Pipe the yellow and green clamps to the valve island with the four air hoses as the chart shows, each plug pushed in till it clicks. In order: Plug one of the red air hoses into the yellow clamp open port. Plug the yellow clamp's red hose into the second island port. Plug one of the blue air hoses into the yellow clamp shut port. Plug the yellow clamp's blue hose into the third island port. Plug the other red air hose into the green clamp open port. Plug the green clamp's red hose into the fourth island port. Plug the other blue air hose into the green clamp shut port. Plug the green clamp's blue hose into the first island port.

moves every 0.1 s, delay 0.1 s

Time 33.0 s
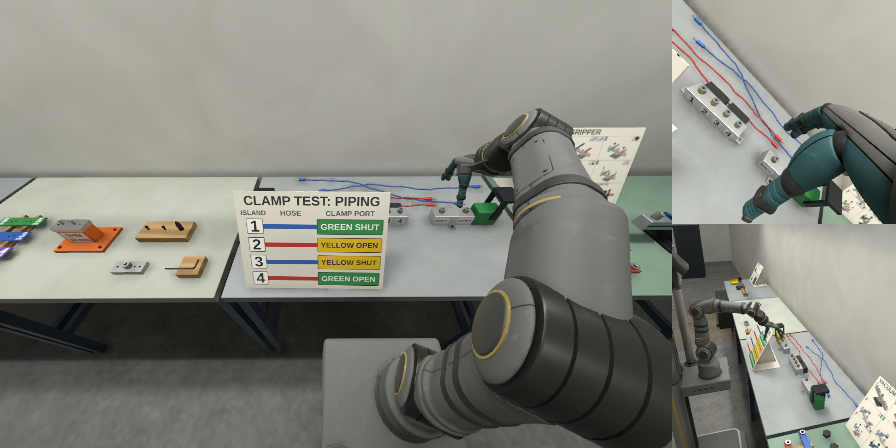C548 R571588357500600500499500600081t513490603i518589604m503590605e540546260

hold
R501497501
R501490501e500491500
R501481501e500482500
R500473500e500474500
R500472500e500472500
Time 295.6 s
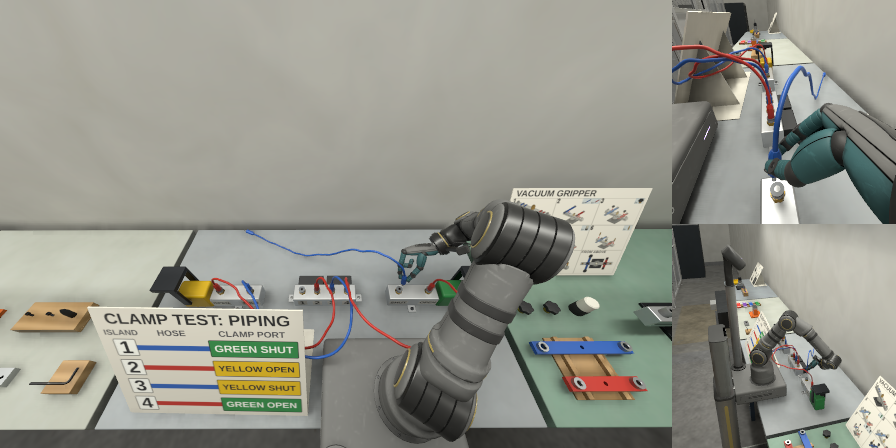C547 R549638325467569436412502547002t513530604i513550606m506538553e560556293

hold
hold
hold
hold
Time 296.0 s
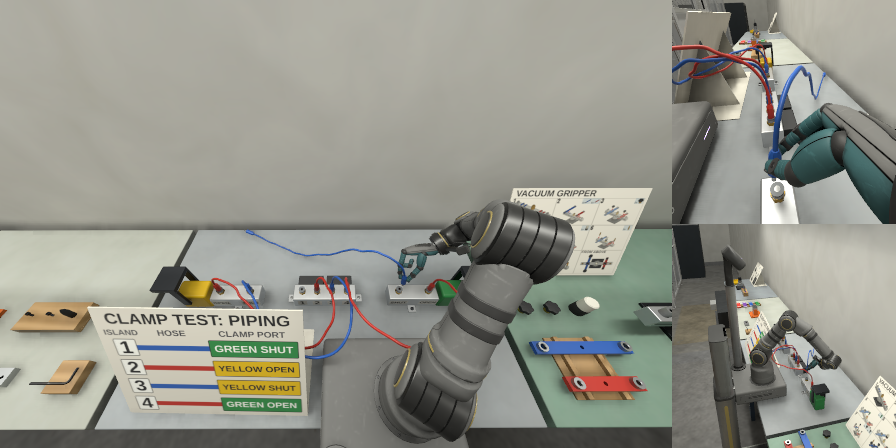C547 R549638325467569436412502547002t514530604i513550606m506538553e560556293

hold
hold
hold
hold
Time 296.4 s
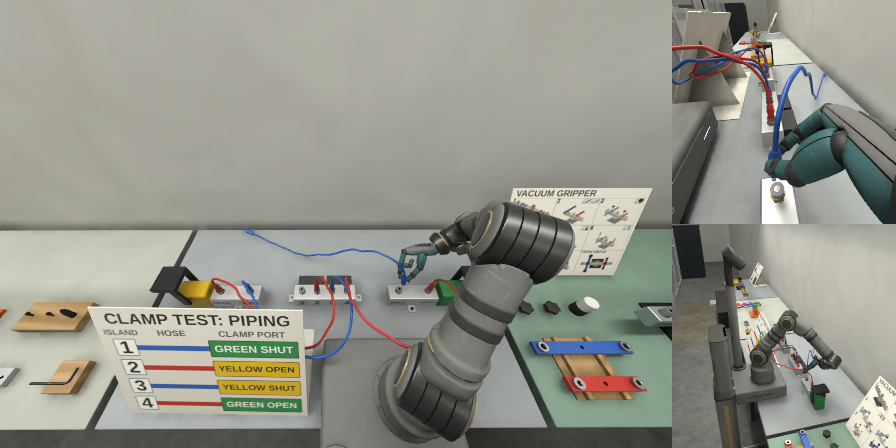C547 R549638325467569436412502547002t514530604i513550606m506538553e560556293

hold
hold
Rt502524489
hold
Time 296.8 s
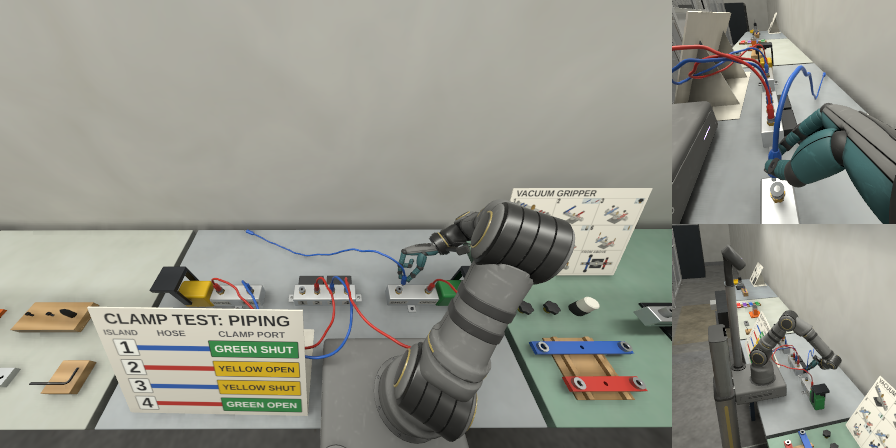C547 R549638325467569436412502547002t514530604i513550606m506538553e560556293

hold
hold
hold
hold
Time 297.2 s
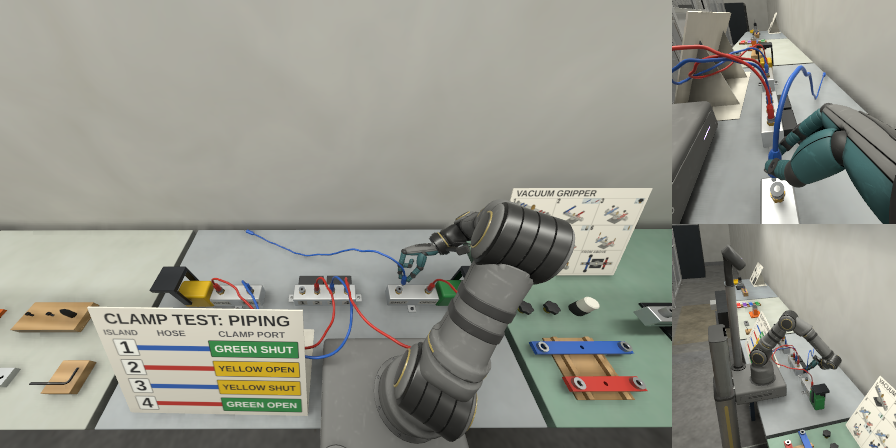C547 R549638325467569436412502547002t514530604i513550606m506538553e560556293

hold
hold
hold
R503486501
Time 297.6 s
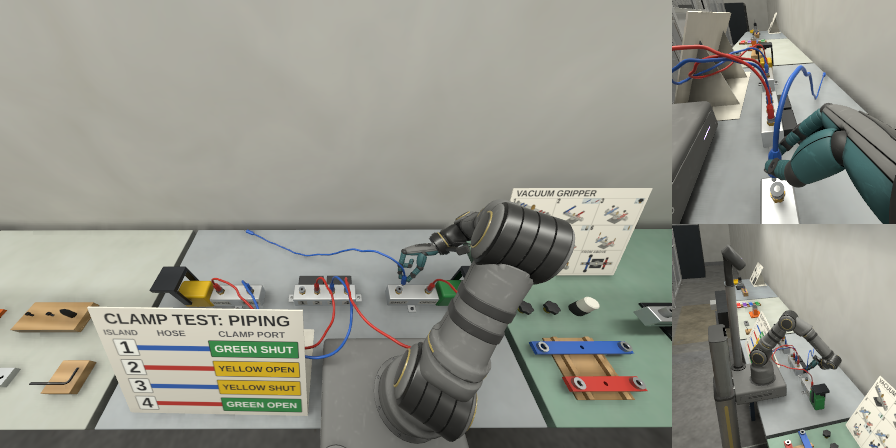C547 R549638325467569436412502547002t514530604i513550606m506538553e560556293

R507472501
R513455501501500500500
R517446502
R521443503501500500500
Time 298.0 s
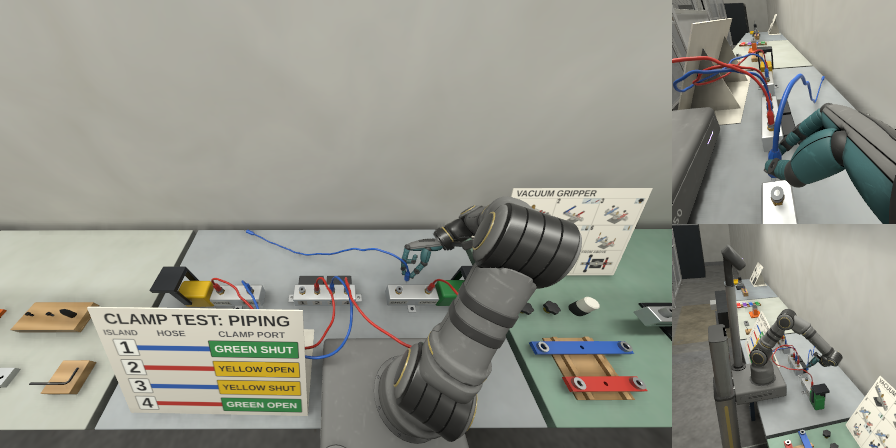C547 R551631325467570436412502547002t514530604i513550606m506538553e559553290

R523445504501499500500
R522455504
R519467504501499501500
R512485504501499501500
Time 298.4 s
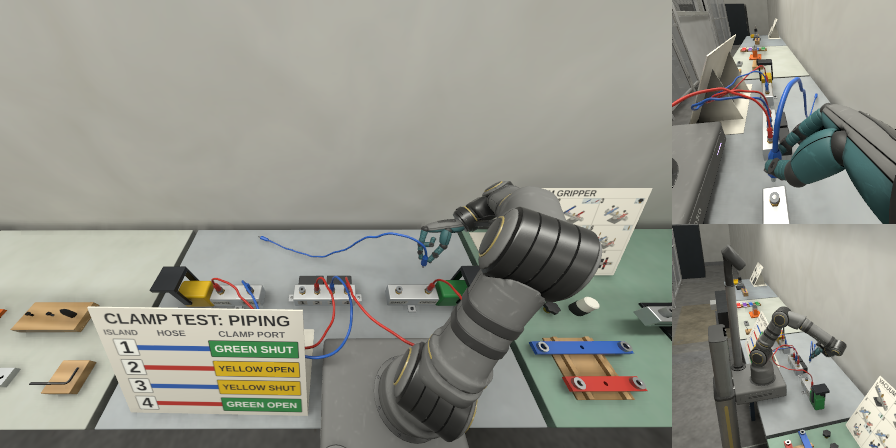C547 R558613326468571437411501547002t514530604i513550606m506538553e558551286

R504502503
R494519501501499500500
R487530500502499500500t501524489i506472485
R481538498
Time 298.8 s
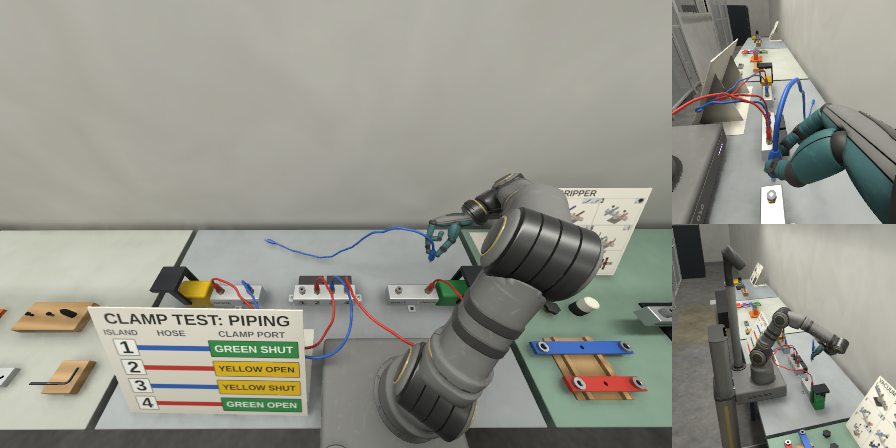C547 R561611327468571438411500546002t514530604i513550606m506538553e559551286

R479542497502499500500
R479543496
R481542495501499500500
R484538496
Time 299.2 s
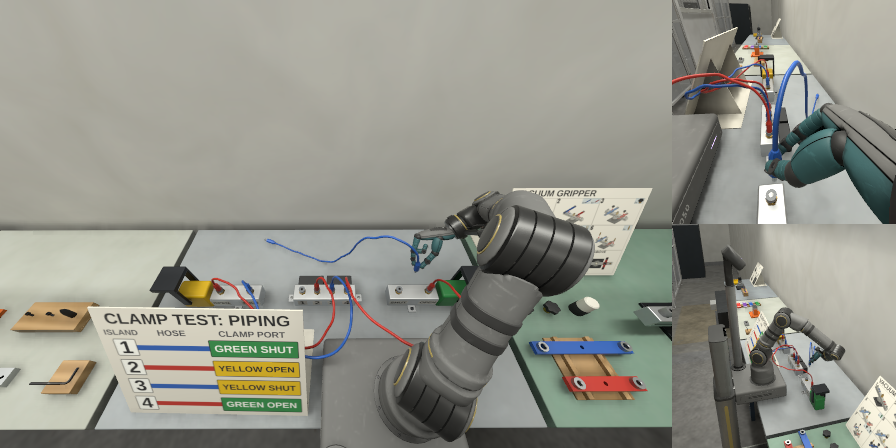C547 R554624326469572438411499545002t513530604i513550606m506538553e559552288

R488533496501500500500
R492525497502500500500
R496518498
R498510499
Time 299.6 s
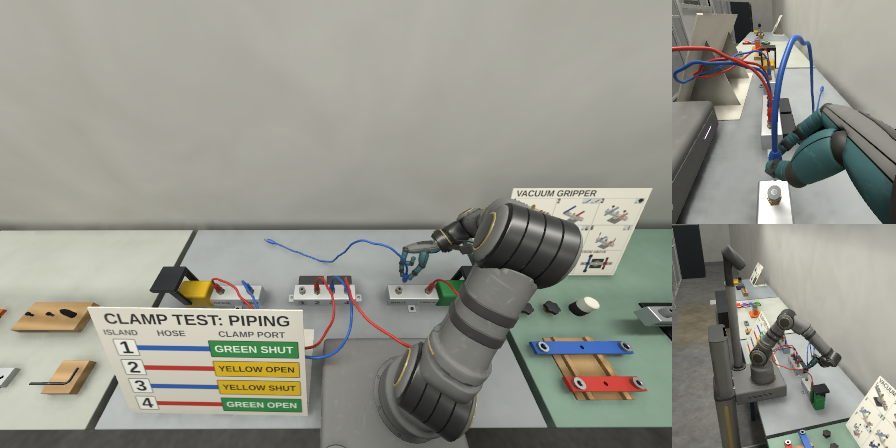C547 R549636325469573439410499544002t512529604i513549605m506538553e560554291

hold
hold
hold
hold
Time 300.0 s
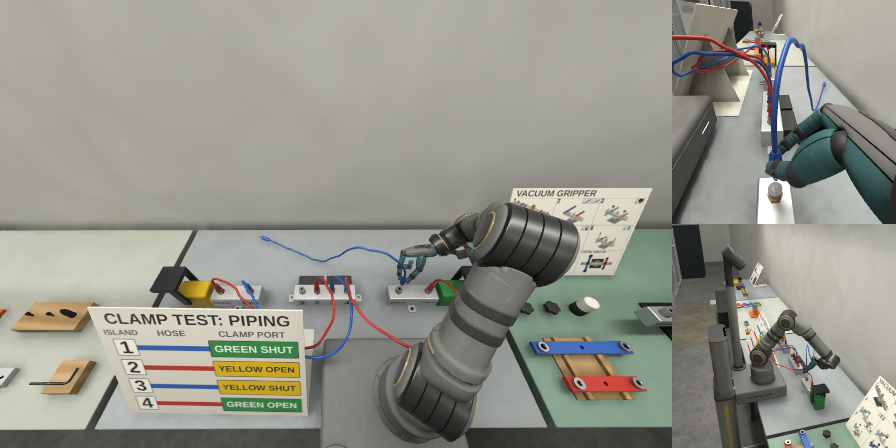C547 R549639324469573440410498544002t512529604i513549605m506538553e560555292

hold
hold
hold
hold
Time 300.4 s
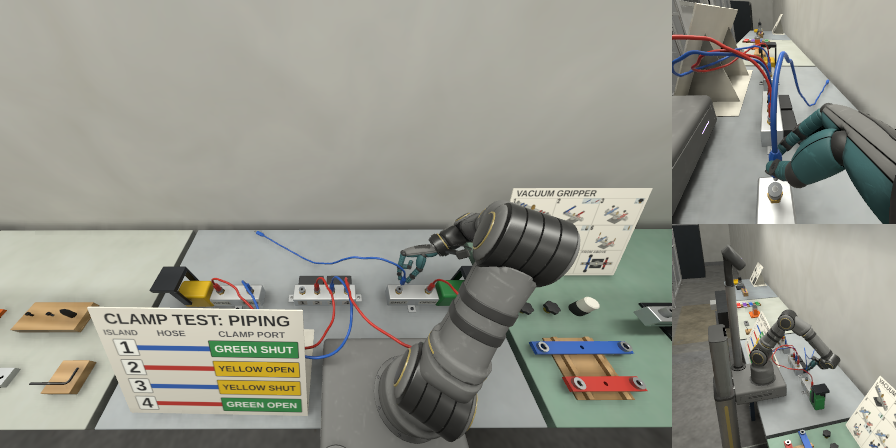C547 R549639324469574440410498544002t512529604i513549605m506538553e560555292

hold
hold
hold
hold
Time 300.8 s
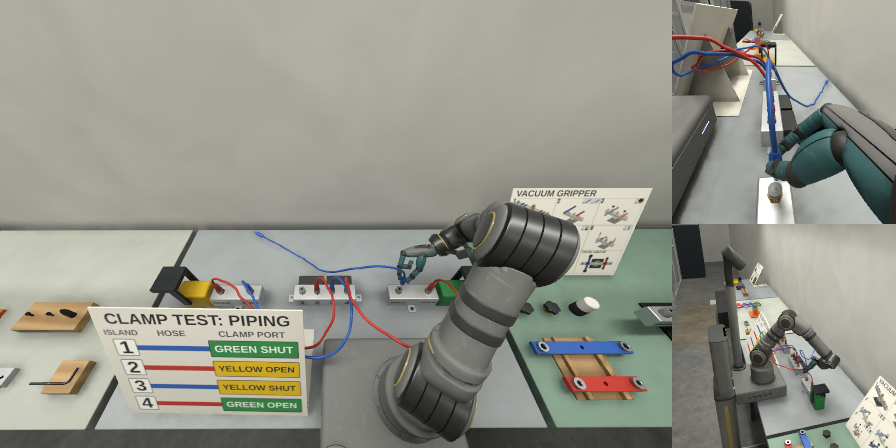C547 R549639324469574440410498544002t512529604i513549605m506538553e560555292

hold
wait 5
Rt504524489
hold
R501504500
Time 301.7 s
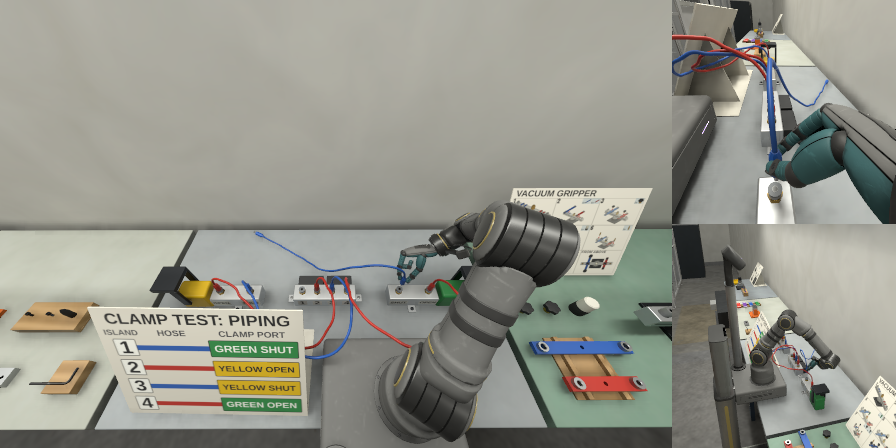C547 R549639324469574440410498544002t512529604i513549605m506538553e560555292

R501510499500500501500
R501514499501500502500
R501514499
R500511500
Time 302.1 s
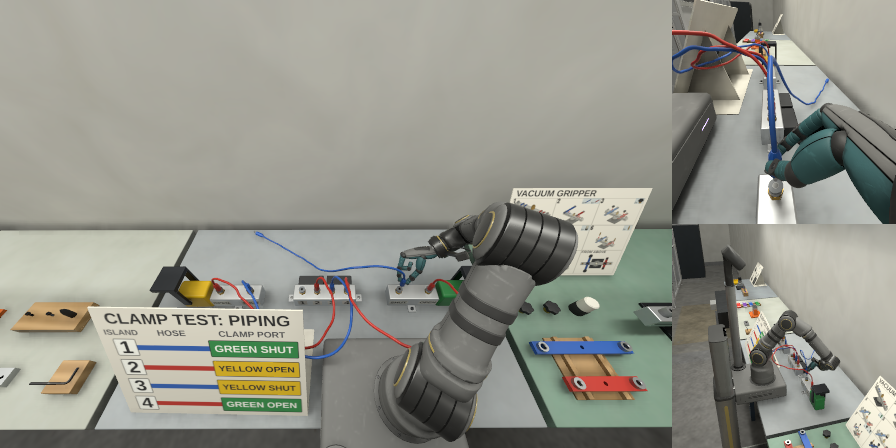C547 R549641324468573440410498544002t513529604i513549605m506538552e561556293

R500508500
R500506500
R500505500
R501504500
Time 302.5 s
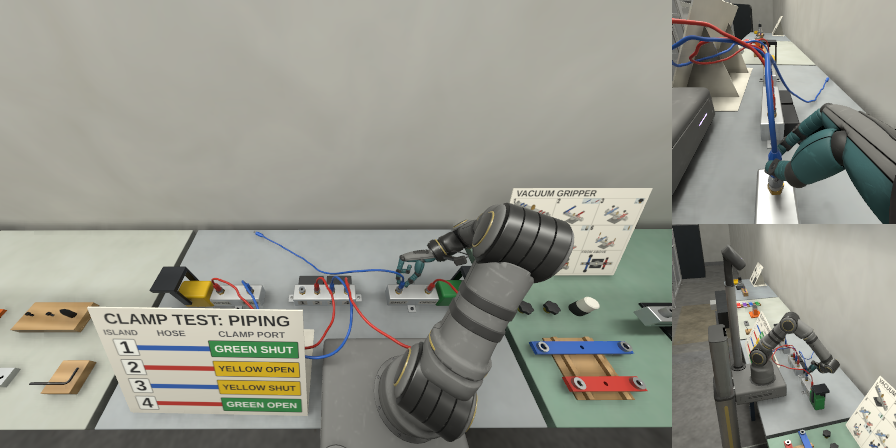C547 R549644324468574440410496544002t513529604i513549605m506538552e562557295

R501503501
R501503501
hold
hold
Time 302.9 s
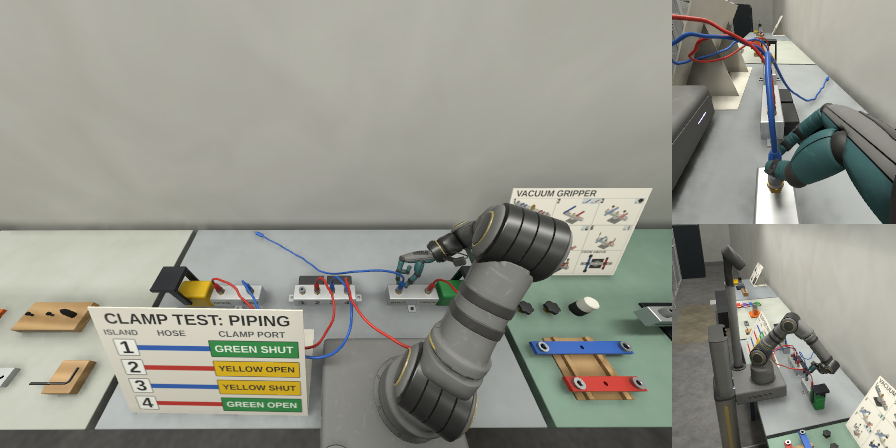C547 R549645324468574440410496544002t513529604i513549605m506538552e563558295

hold
hold
R501503501
R502504501500500499500t503526489
R502504500504500497500
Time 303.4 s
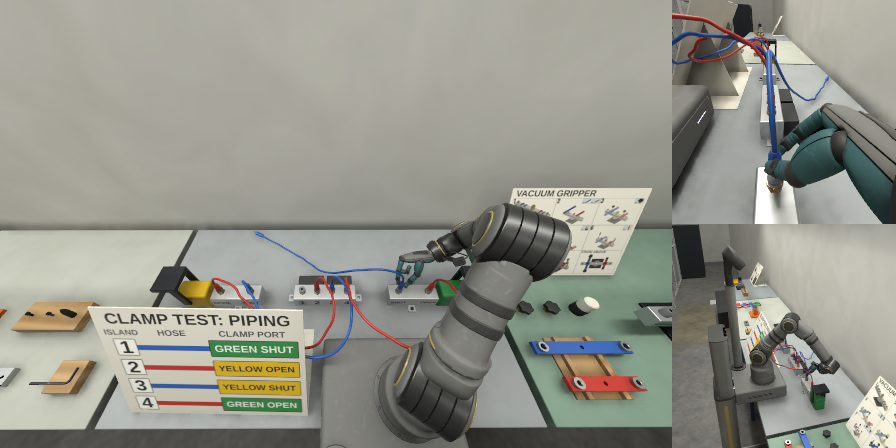C547 R549646324468573440410496544002t513529604i513549605m506538552e563558295

R501503499509500495500
R500501498515500493500
R500500498518500491500
R500500498519501490500
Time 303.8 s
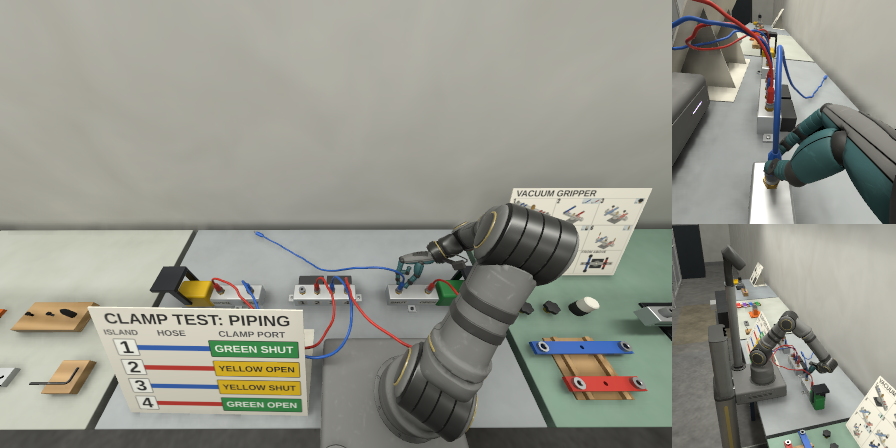C547 R549647324472581449410496544002t514529605i513549605m506538552e562556293

R500500498520501490500
R500500498520501490500
R500501497520501490500
R500501498519501490500
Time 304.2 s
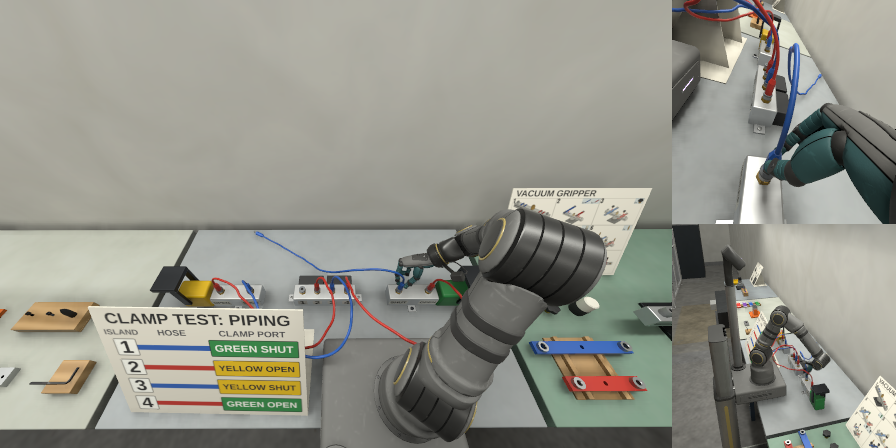C547 R549646324482594471410497544002t514529605i513549605m506538552e555548282

R500501498516501491500
R501502499511500494500
hold
hold
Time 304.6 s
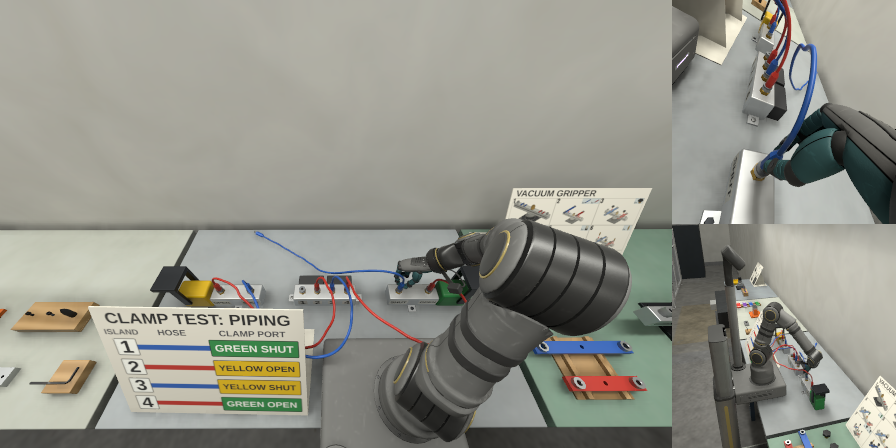C547 R549647324489598484410497544002t514529605i513549605m506538552e552546277

hold
Rt501527488
hold
R501502502t501530485i506470482
R501502503t502531484i507469481
R501503503
R501504503t501531484
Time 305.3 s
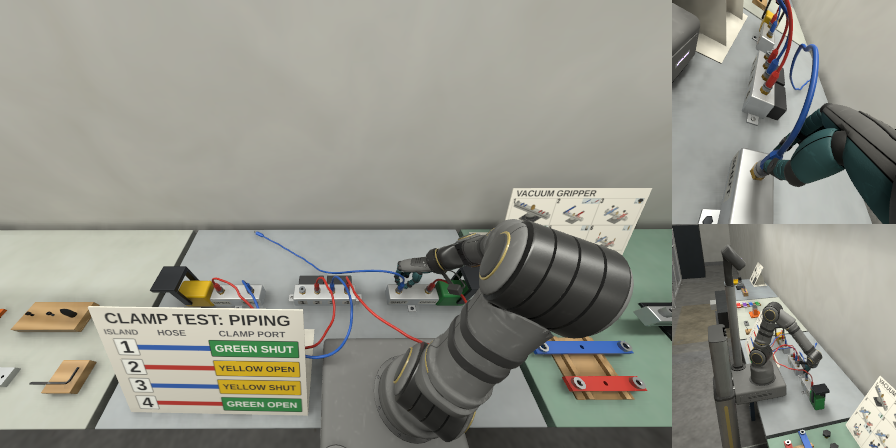C547 R549647324489598485410497544002t514529605i514548605m506538552e551546276

R501506502
R501508502
R501509502
R501510502
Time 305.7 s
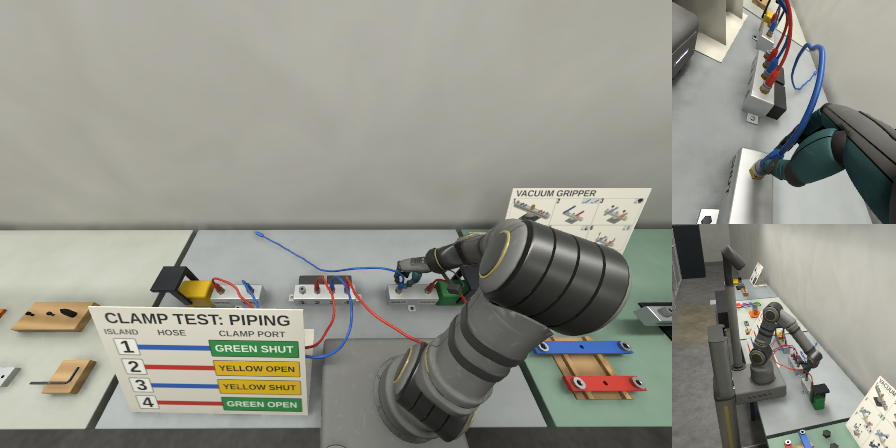C547 R549647324489598485410497544002t514529604i513548605m506538552e552546277

R500511501t503532483i507470483
R500511501
R501509501
hold
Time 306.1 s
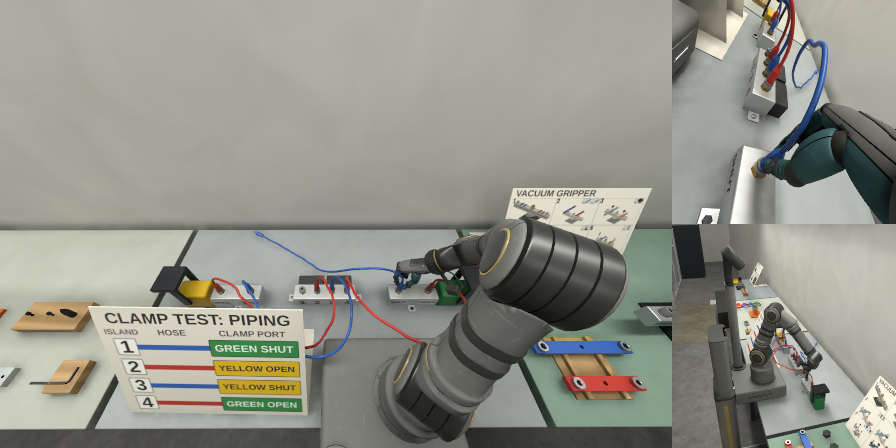C547 R549649324489598485410497544002t515529604i513549605m506538552e552546278

hold
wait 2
R500505501t502529486i506472485
R500501501t500522491i504478490
R500499501t499518493i503483493
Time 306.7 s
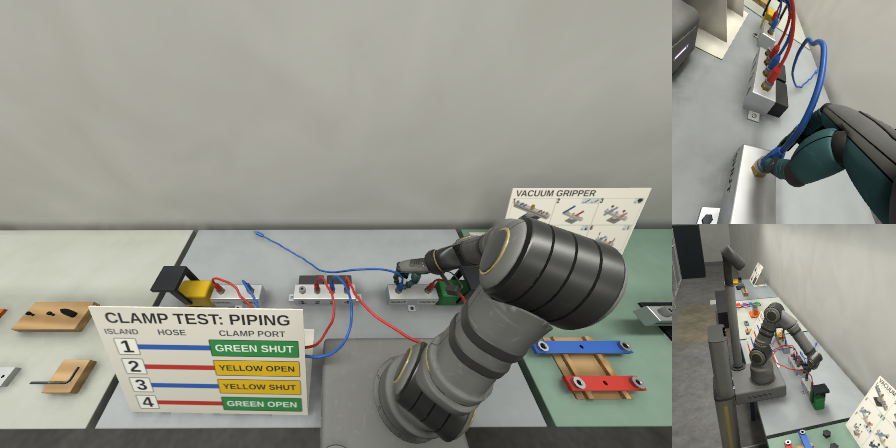C547 R549649325489598485410497544001t515529604i513549605m506538552e553546278

R500497501t499515495i502486495
R500497501t499513496i502488496
Rt500509497i502492497
Rt500503499i500497499
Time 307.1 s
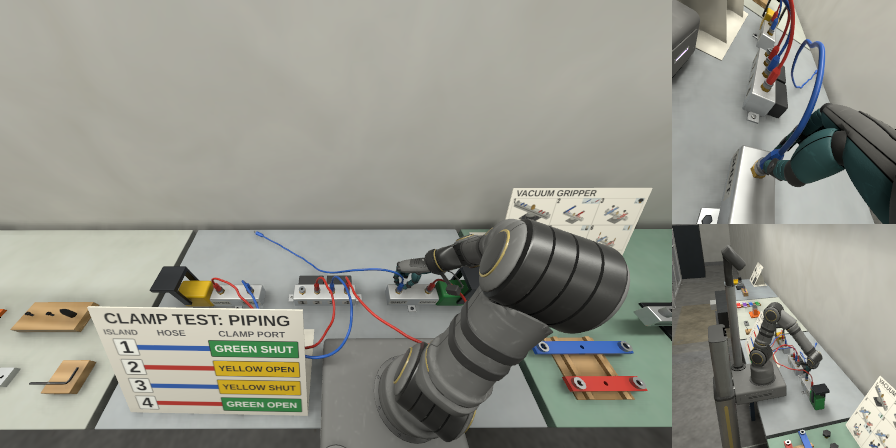C547 R549648324490598485410497544003t514528605i513550606m506538552e552546277

Rt501500500i499500500
Rt500499500i499501500
Rt500499500i500501500
Rt500498499i500502499
Rt500495499i500505499m500500501
